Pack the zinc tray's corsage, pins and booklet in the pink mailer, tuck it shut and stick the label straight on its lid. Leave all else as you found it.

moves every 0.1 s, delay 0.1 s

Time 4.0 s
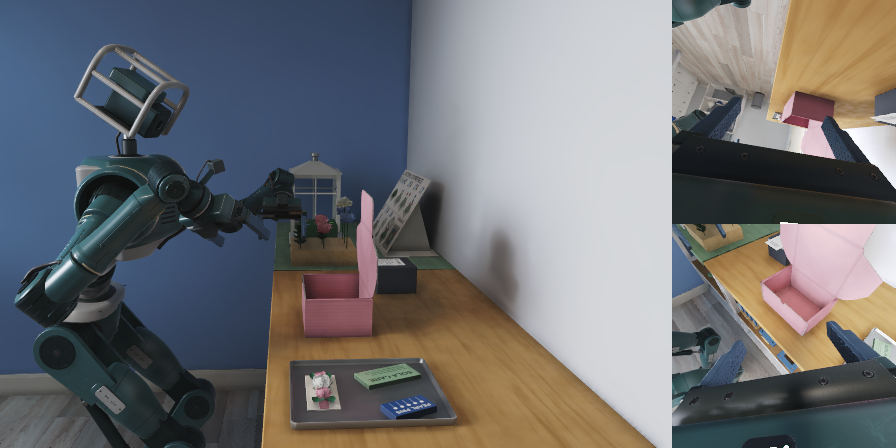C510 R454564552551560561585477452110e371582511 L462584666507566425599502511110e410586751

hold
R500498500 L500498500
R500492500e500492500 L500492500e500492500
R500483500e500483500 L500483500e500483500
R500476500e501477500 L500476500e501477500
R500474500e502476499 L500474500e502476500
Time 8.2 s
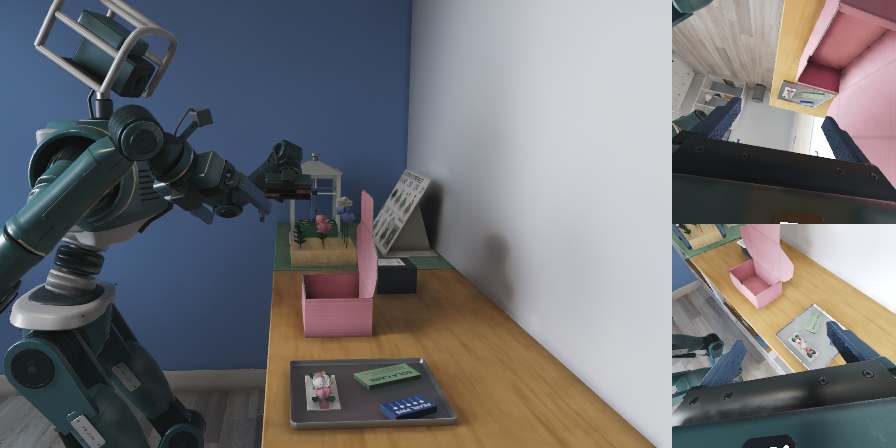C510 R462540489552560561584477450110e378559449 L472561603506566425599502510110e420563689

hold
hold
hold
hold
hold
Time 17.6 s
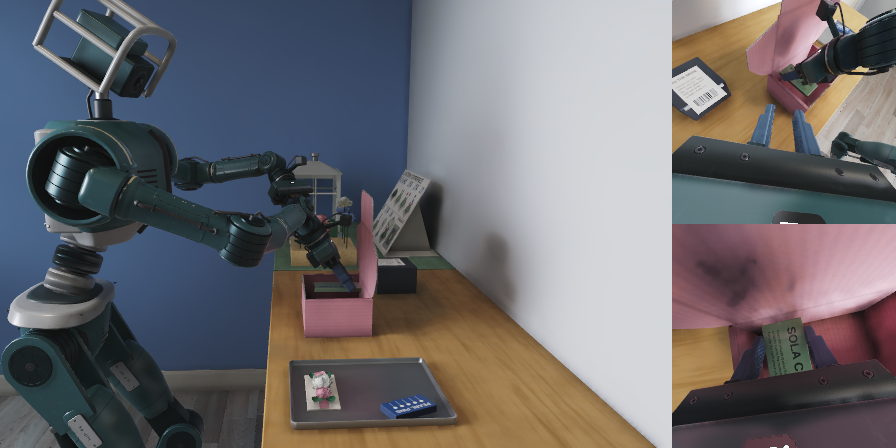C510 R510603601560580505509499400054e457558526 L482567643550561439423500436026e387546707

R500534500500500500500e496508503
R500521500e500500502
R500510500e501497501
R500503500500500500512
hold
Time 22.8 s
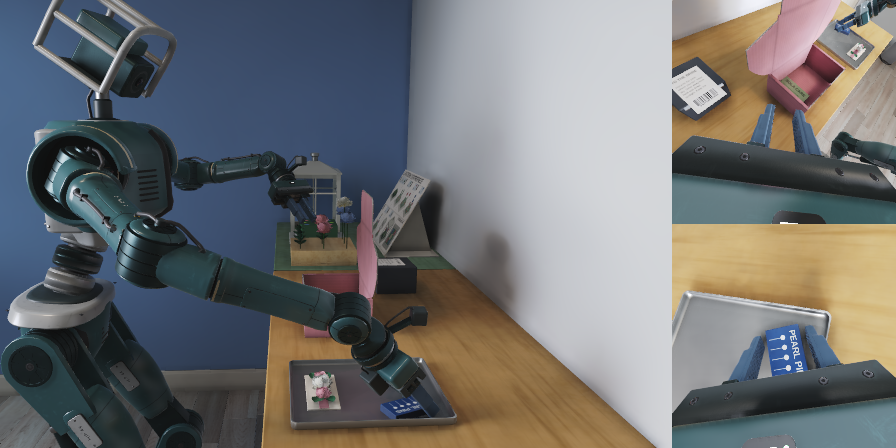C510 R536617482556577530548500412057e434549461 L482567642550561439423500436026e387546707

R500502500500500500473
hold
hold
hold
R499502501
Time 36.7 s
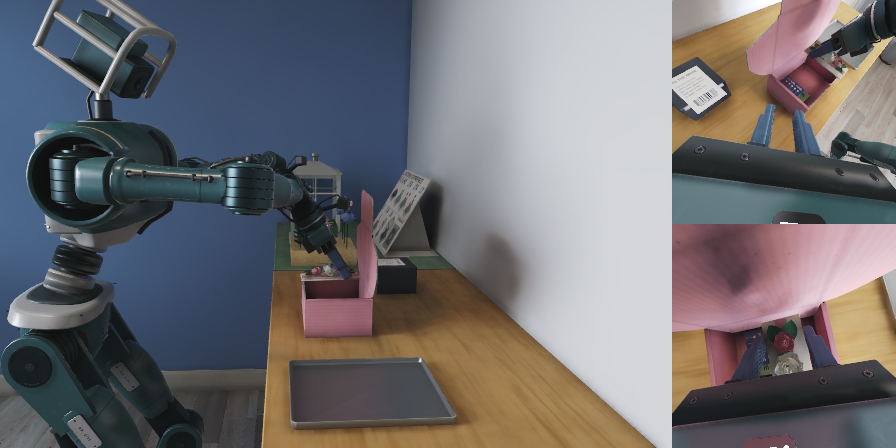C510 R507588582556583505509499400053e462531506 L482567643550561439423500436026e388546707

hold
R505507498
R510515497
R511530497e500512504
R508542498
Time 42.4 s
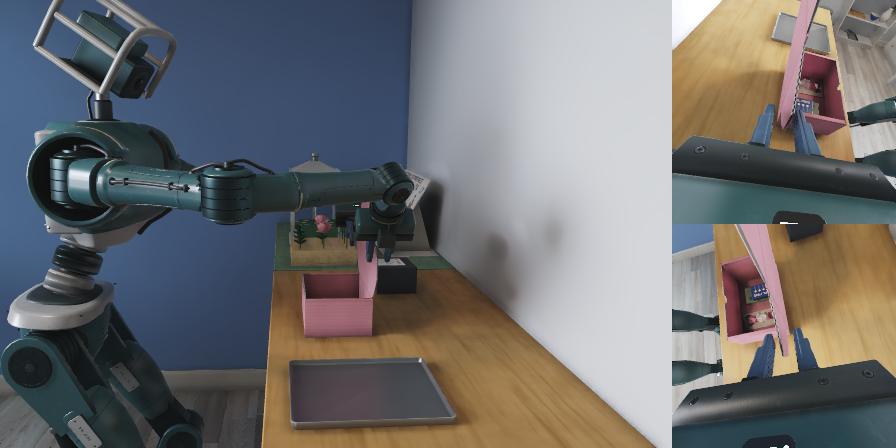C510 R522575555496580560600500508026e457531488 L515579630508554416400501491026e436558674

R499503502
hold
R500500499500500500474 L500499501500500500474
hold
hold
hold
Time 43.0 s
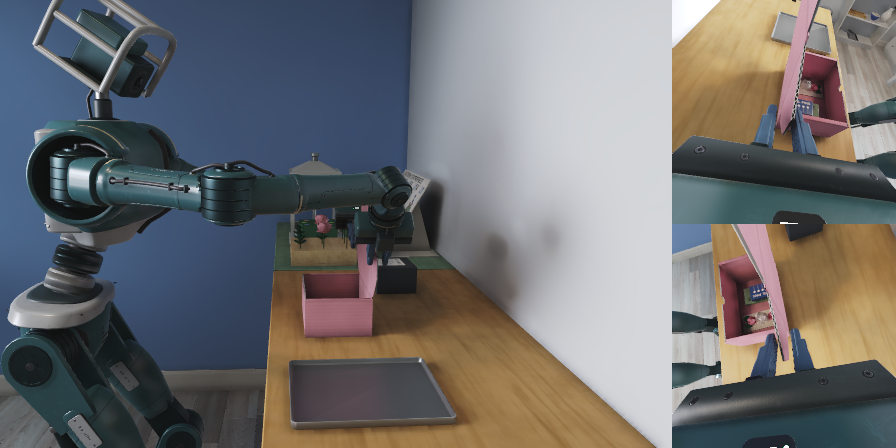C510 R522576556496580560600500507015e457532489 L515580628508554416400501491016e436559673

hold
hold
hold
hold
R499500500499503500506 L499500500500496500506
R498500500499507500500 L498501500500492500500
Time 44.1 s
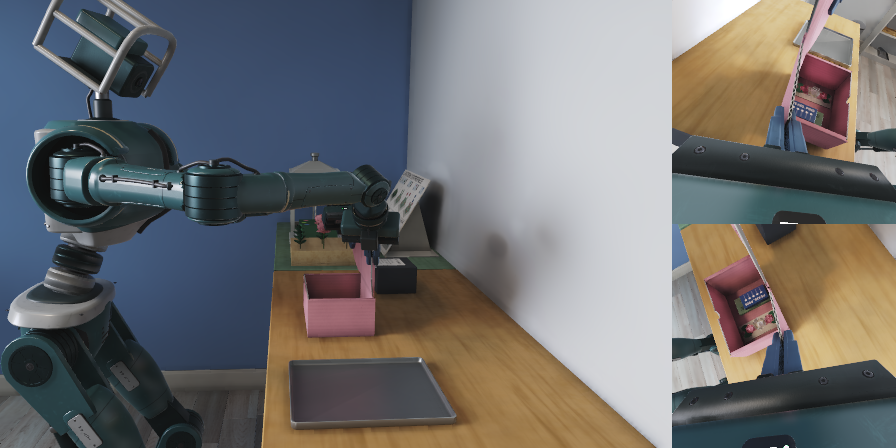C510 R519576556513580559598499480003e453530480 L513580628531554421407502464003e424565682

R494501502500519500500 L492501496500482500500
R495501502499519501500 L493501496500482501500
R495501502499520501500 L493501495500481501500
R495501503500520501500 L494501495500481500500
R495501503500520501500 L494501494500482500500
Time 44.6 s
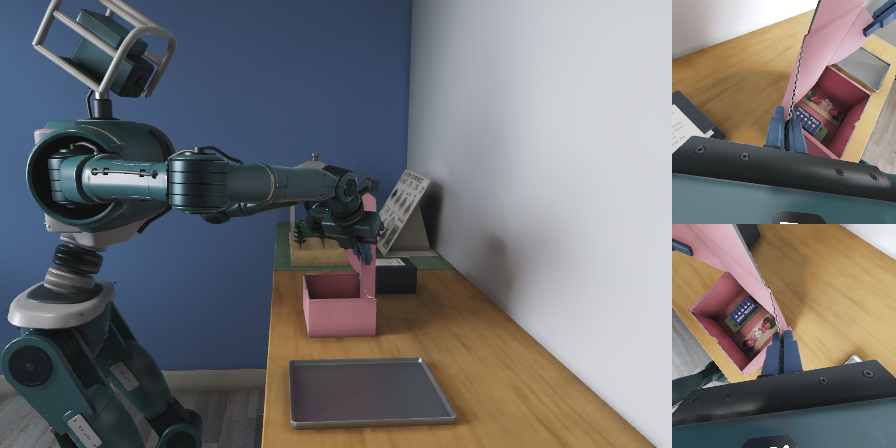C510 R516576558533579551586498448003e449526474 L509580626556553437425502434003e412568690

R495502503500520501500 L495500494499482501500e493501504
R496502504499520501506e503487506 L495500493499482501500
R496502504499519501500 L496500493500482500500
R496502504499519501500 L496500493500481500500
R496502505500519500500 L497500493499481500500
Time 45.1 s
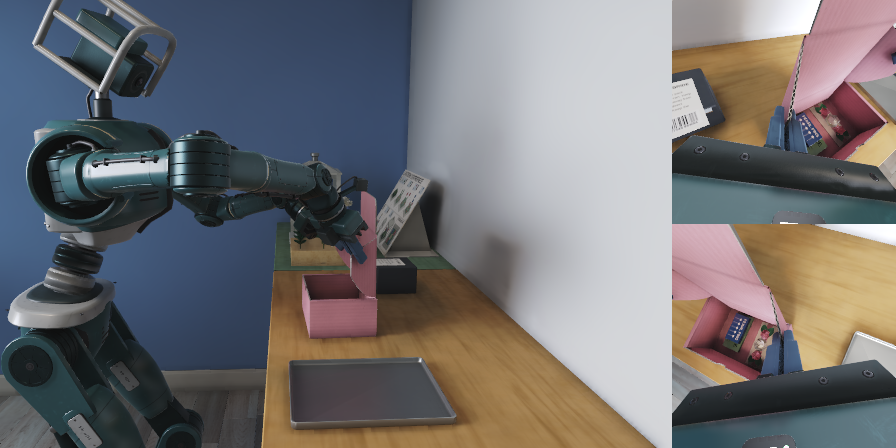C510 R513576560548579538563498423003e449520475 L506580622574553458450501413003e408570690

R496503505500520500500 L498501493499481500500
R497503505500520500500 L498501493499482500500
R497503505499520501500 L498501492499482499500
R497503505499520500500 L498501492499481498500
R497504505500519499500 L499501492499481497500
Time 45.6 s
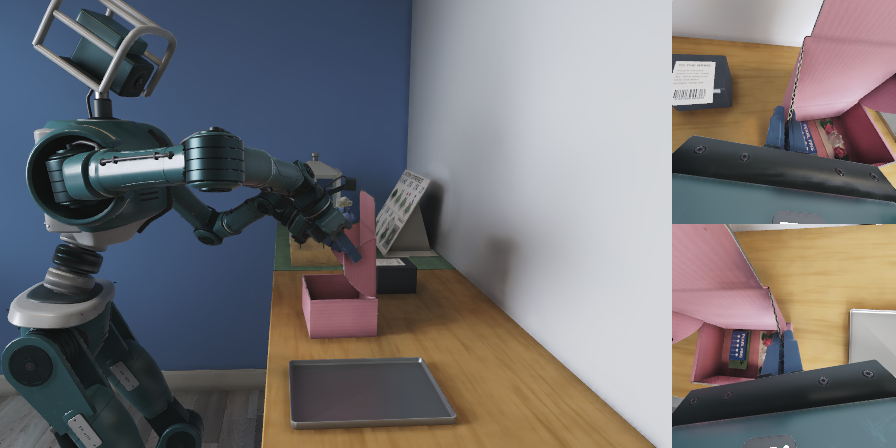C510 R511576563559578519533498406003e453518482 L504581618585551485483501402003e410581679

R495504505501519498500 L498502493499482495500
R494506504500518497500e509500520 L496503493499484493500
R492507504501515495500 L495505494499486489500
R490509502501512493500 L494507495499488486500e487514486
R489511500501509492500 L493509497499492484506
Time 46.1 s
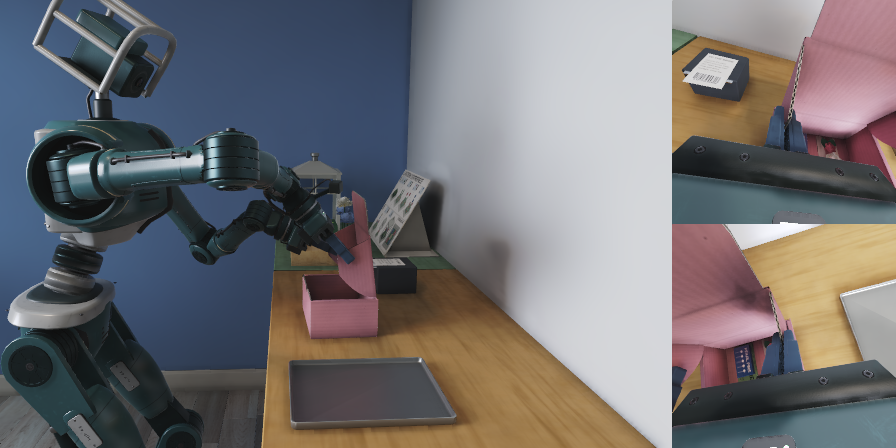C510 R508577566569572504505500400003e458519492 L502582615592538511512500401003e411591664

R489512499501505492500 L493510499500496483500
R489514498501503492500 L493512500500498483500
R490514498500502491500 L494513500500499484500
R492512498500502493500 L496512500501499487500
R495509498500501496512 L497510501501501491500
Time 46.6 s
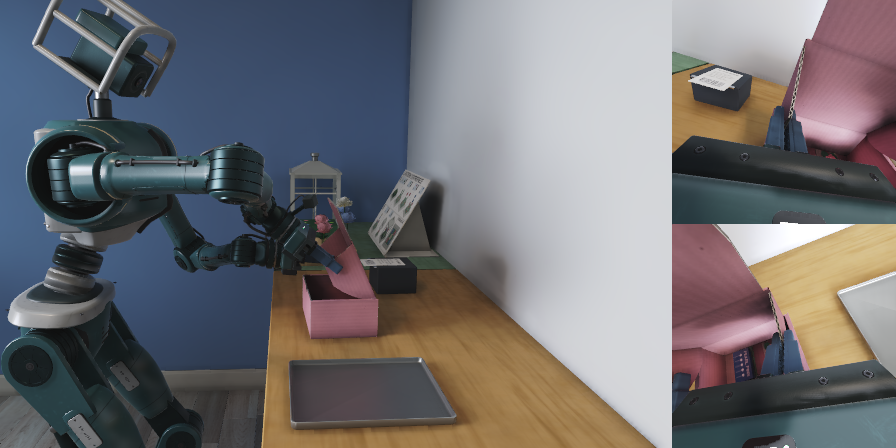C510 R502583566581559502500504400003e459524494 L499587614598507517517495402003e400596662

R498505499 L498507503503505496500
L499505505505509500500
L500503504504507502500
R500500501500500500500 L501503502501503502500
L501503500
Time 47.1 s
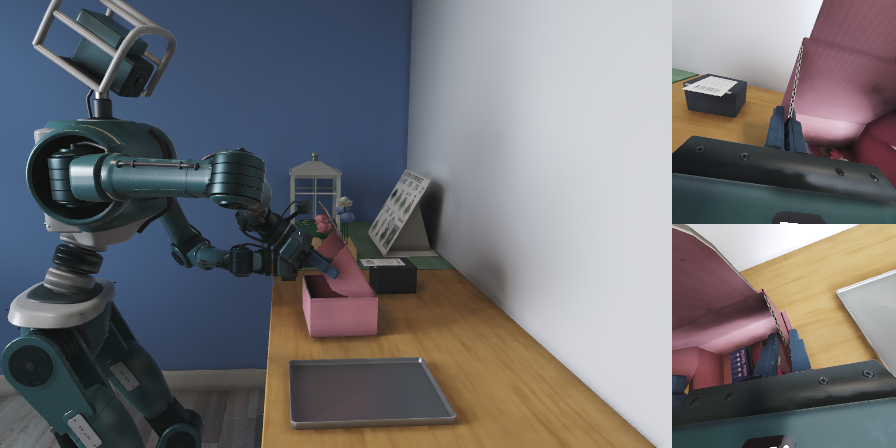C510 R501584566582557501499504400015e459527495 L498588615600500509509500400003e396595668

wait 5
R501501500
hold
hold
hold
R494495500 L501503500500501501490
R486489500
R475479499499497500500
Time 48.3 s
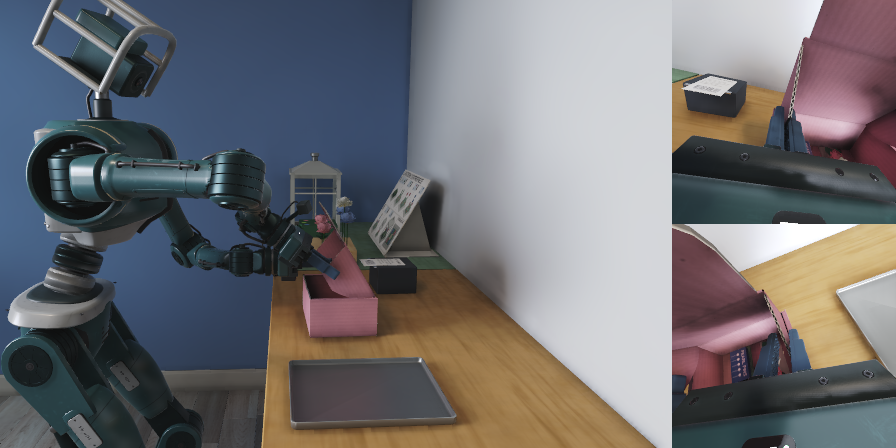C510 R500584565582557501499504400015e459526495 L498588615600500509509500400003e396595668

R471473496499494501500e494479487
R486474489498487503500
R506480484497481505500
R517485481496478506500
R519485482496477505500
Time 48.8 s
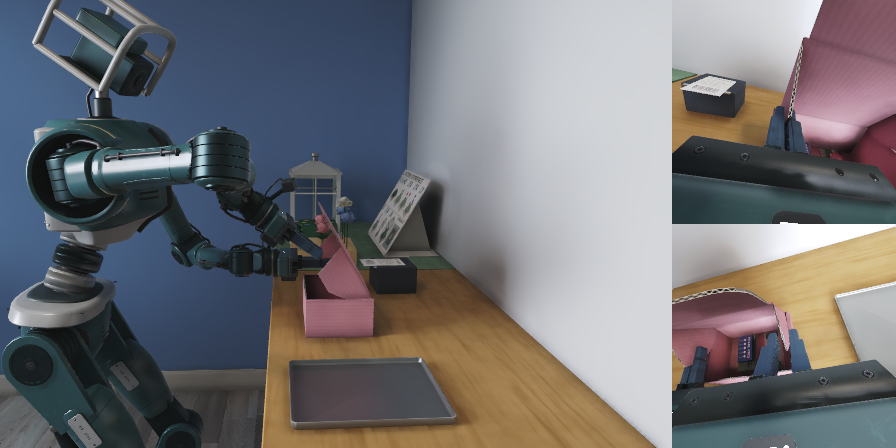C510 R492572562578560514516501401015e453517482 L498588615600500508508500400002e396594669

R518485482497476505500e466486462
R517485482497476505500e469485470
R516484485497477505500e476485480
R517484488497477505540e485486490
R519484494496477505540
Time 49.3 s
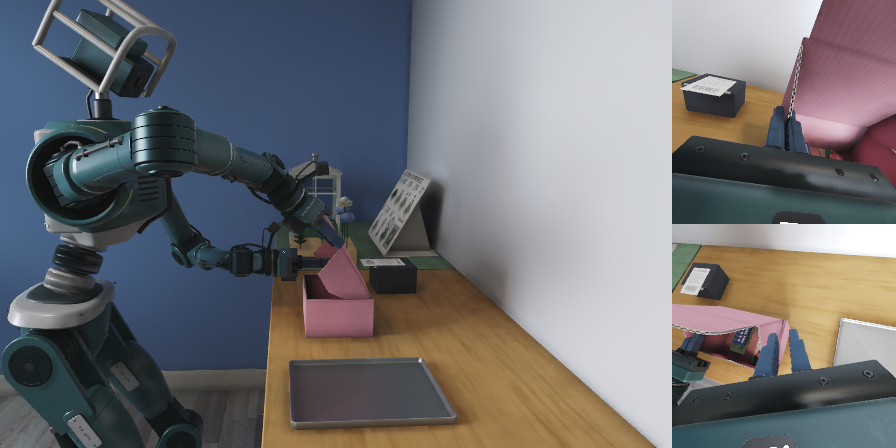C510 R502565552561569539555498417015e438510464 L498588615600500508508500400002e396595669

R521484498494476504540
R522484504494476504540
R523484507493476504535
R523485509493476504500
R521485510493477503500
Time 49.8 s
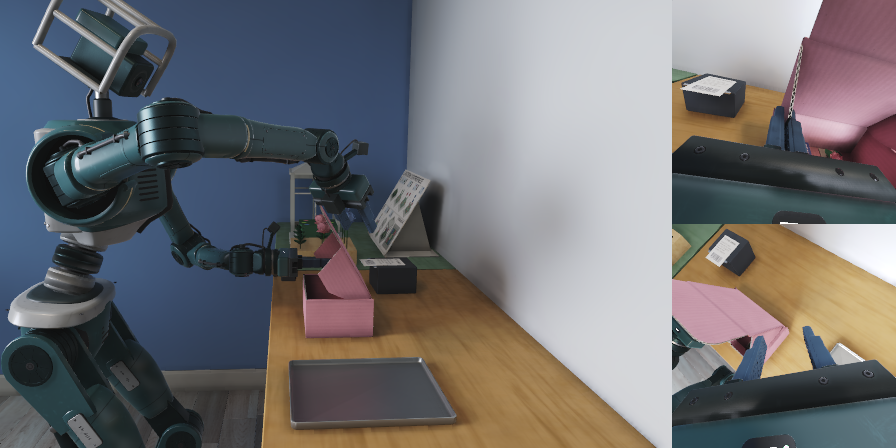C510 R514556551537578551584496445055e442508469 L498588615600500508508500400002e396594669

R516488517494477503500
R510491529494477503500
R499497546494478502500
R489501559494480501500
R482506563495482500500e515496550
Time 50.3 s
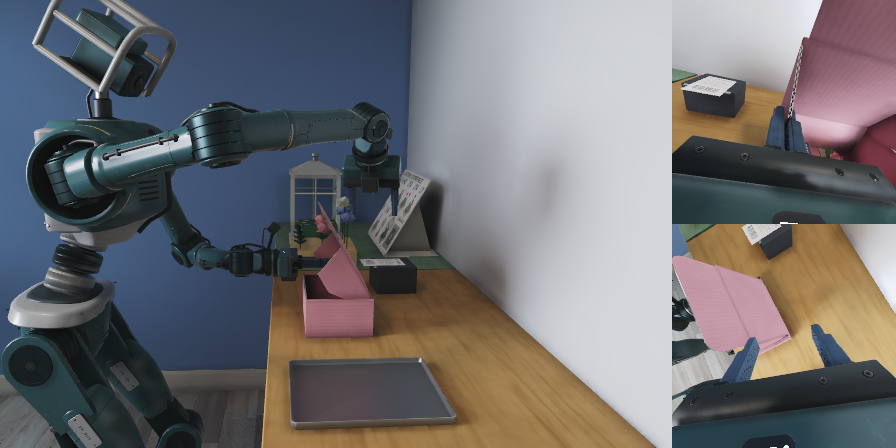C510 R520551564510586550599497484072e455509491 L498588615600500508508500400002e396594669

R478510558496484500500
R473515541497488500500
R470521521498493500500
R475528507499497499500
R483533501
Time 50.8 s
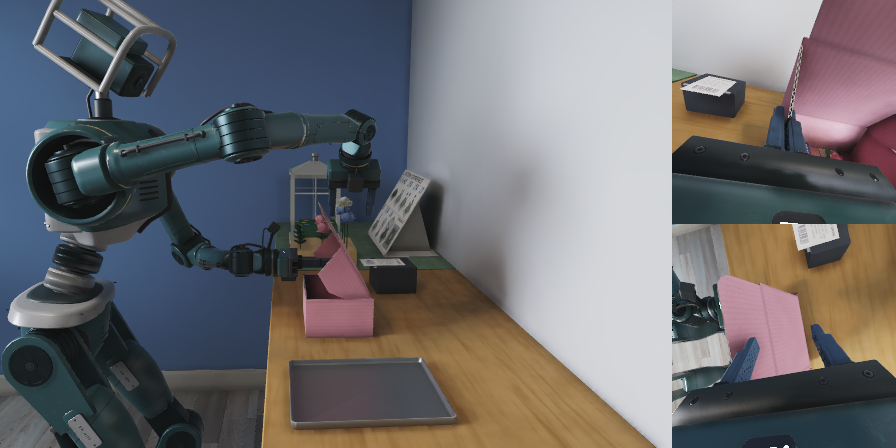C510 R507557589498590544599498510072e460509507 L498588615600500508508500400002e396595669

R492539501
R501542502
R507535503500500498500
R506528504500500498473 L500501500
R505517503
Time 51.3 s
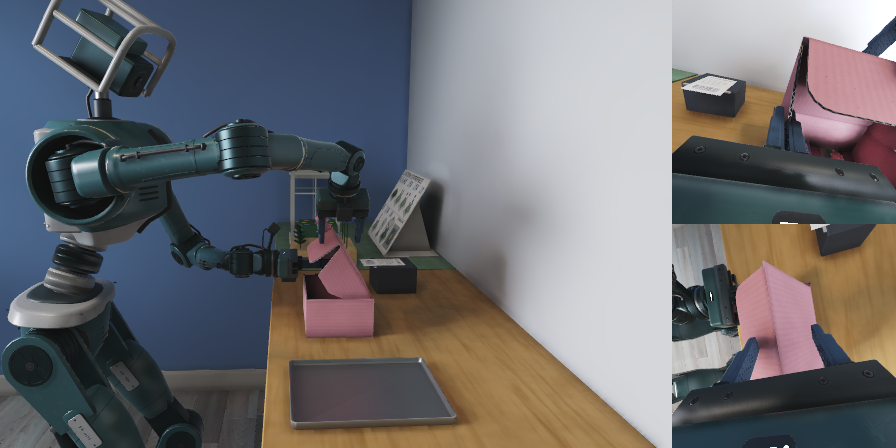C510 R503573590497590544599497511072e461516505 L498589615600500508508501400002e396595669

hold
R503502500500501498500
hold
hold
L499501499499501500511
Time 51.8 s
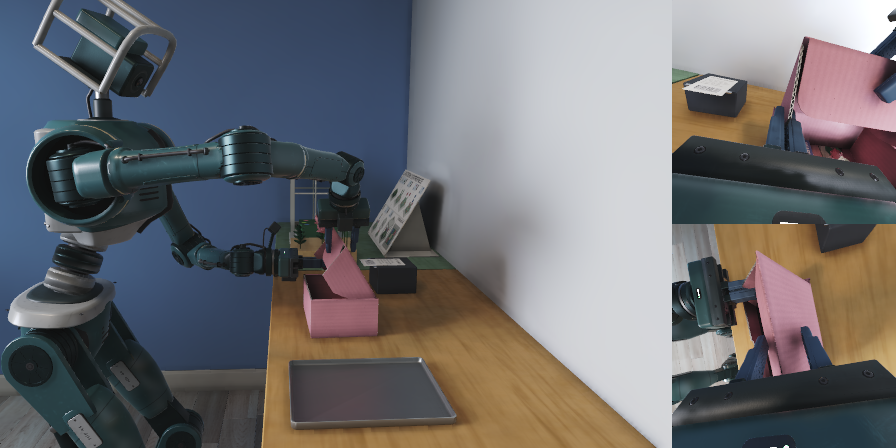C510 R503578590498590544599496512045e461518506 L498589615600501509509501400002e396595669

L499501501
L499501502
R501501500500500500497 L500500503
R501501500500500500496
R501501500500500500509
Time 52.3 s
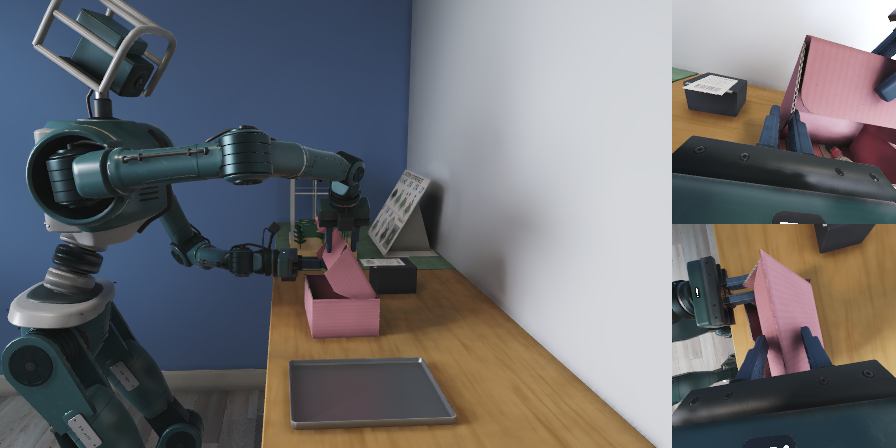C510 R504577590499590544599496511045e461518506 L498589616600501508508501400013e396594669

hold
hold
hold
L492500500
L481499499500500501513e490500506
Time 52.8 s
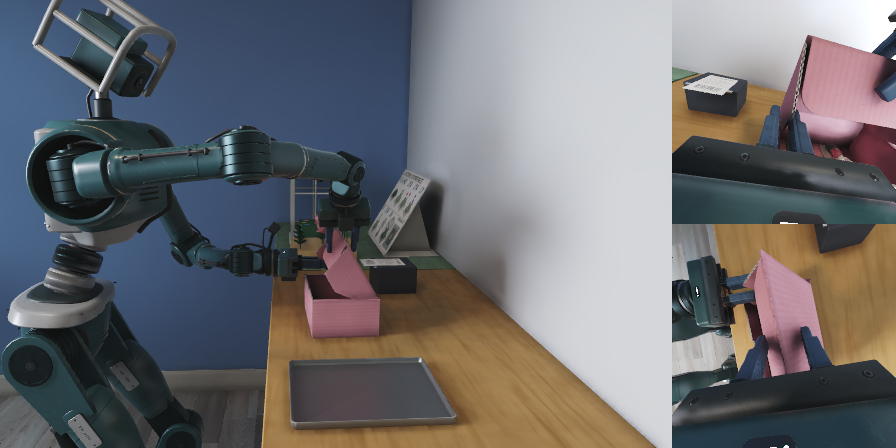C510 R504577590499590544599496512045e461518506 L498589616600501508508500400013e396594669

L465499499e481499511
R500501500500500499500 L457497501500502502500e475495517
R498503499500501495500 L470494508501507506500
R496506499500501491500 L490490516501513510500
R493511498500500487500e495490486 L502488519502515512500
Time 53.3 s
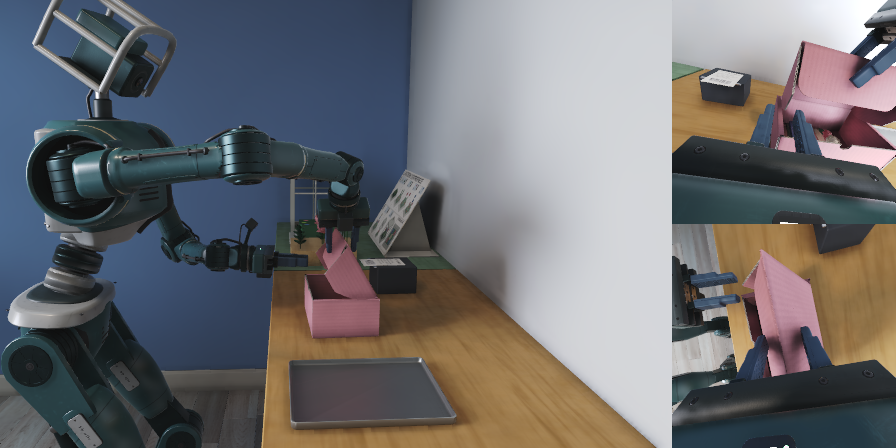C510 R504578590501590545599493511045e461518505 L483588616600506504503501400026e387591677

R492515498501500483500e494486486 L504489519502516513500
R492517498501501481500 L504489518502515513500
R493518498501501481500 L504489519501514512500
R494518498501501481500 L503492514501511509500
R494518498501500483500e499499497 L502495510501507506500
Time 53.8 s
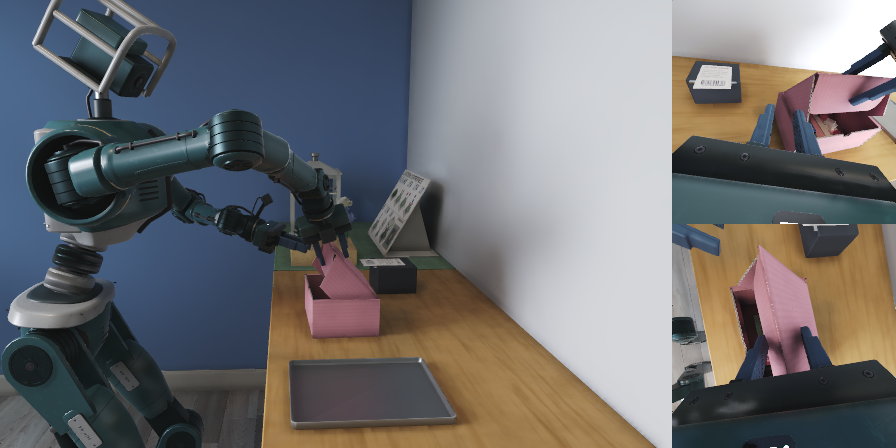C510 R499583590528584547593464510045e458510499 L484581626593528478476502403026e388566700

R493515498501500490500e501508497 L501498504500504503500
R491513498500500499520e501506498
R489512498498500508500
R488511499498500514500 L500500501
R489511499498500517500
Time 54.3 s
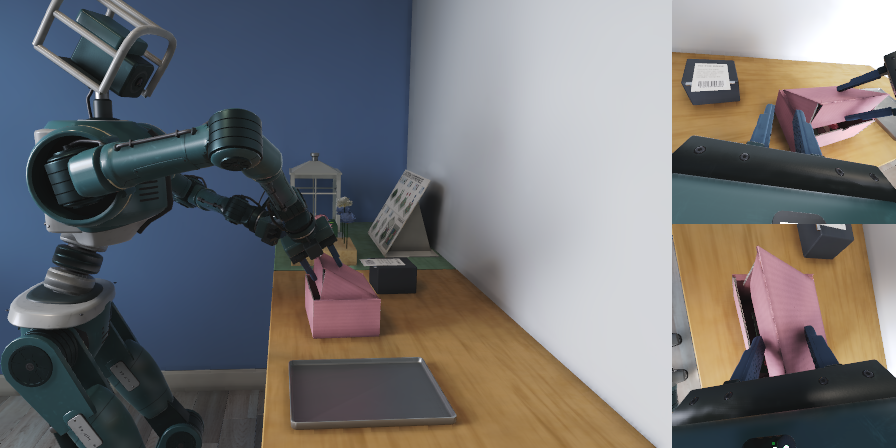C510 R494590589537579549588453511059e458510499 L484580629590532471469500405026e388558704

R489511499498500518500
R489512499499500516500
R491512500499500513500e503512502
R494512500499500510500
R497511501499500507500
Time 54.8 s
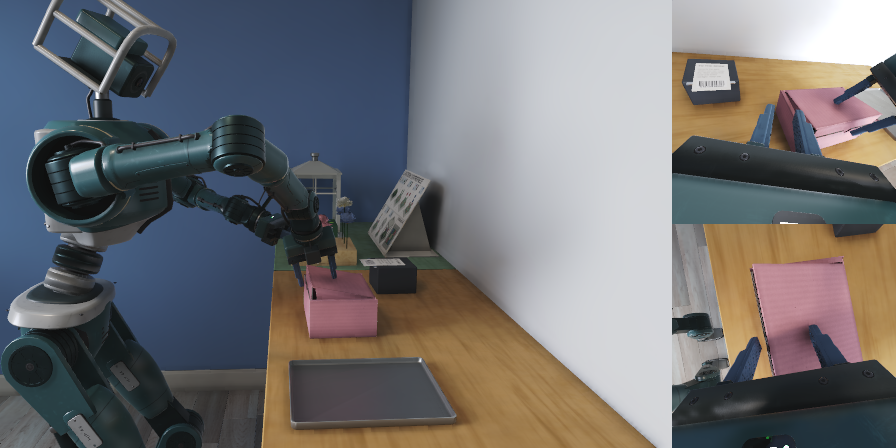C510 R490595588515587546597478511066e459513500 L484580629590533471469500405026e388558704

R498510500500500504500
R499509500
R500506500
hold
R500503500
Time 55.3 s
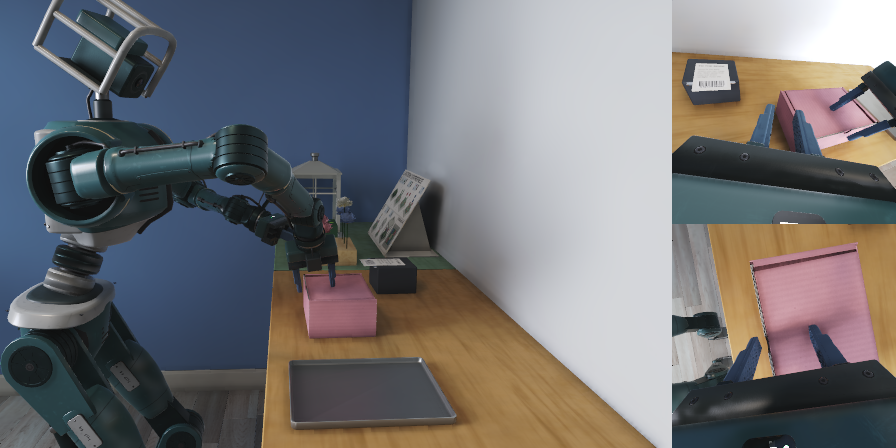C510 R489599588510588546598483511066e460517501 L484580629590532471469500405026e388558704

hold
L500501500500500500504
R499497498 L502501501502500500500
R498489495500500501460 L504500503505500499500
R498475488502503501460 L507499508510501497500
R497464480504507501460 L510500512515502495500
R497467474506511502460 L514500516521503493500
